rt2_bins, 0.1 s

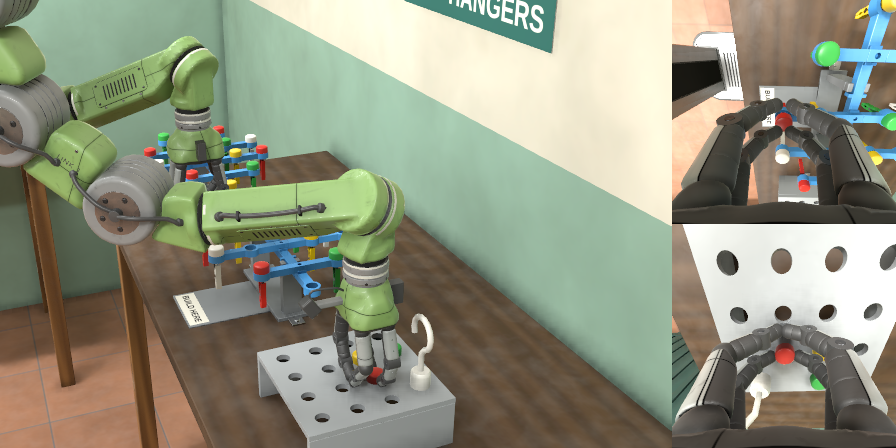R 485 -432 909, 0 0 -100, -1 100 0, 0, tips 18 -7 143, 18 5 142, -18 18 146, -18 -17 146. L 379 41 986, 0 0 -100, 100 1 0, 3, tips 18 9 147, 18 -9 147, -18 -9 147, -18 9 147. Base. Camera 76 -1335 1584, 34 84 -41, 93 -38 0

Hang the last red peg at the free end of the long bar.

0 128 128 139 128 128 128 255 128 128 128 128 128 128 128 128 128 128 128 128 128 128 128 128 128 128 250 128 128 128 128 128 128 128 128 128 128 128 128 128 128 128
